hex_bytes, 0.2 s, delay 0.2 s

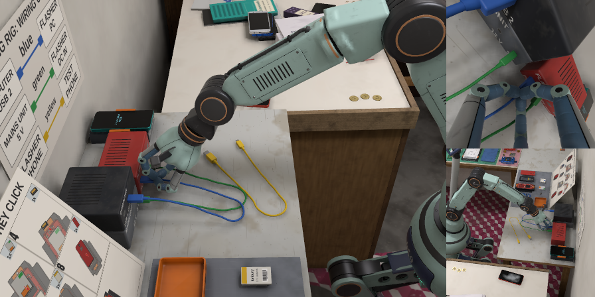R -182 704 683, -59 81 0, -35 -26 90, 0, tips 0 -9 133, 6 3 130, -8 5 133. Camera 1535, -3 67 74, 100 5 0

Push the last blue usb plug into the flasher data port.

7DA7E77DD800800800EEA8008697A67977BC77F86C7C0770
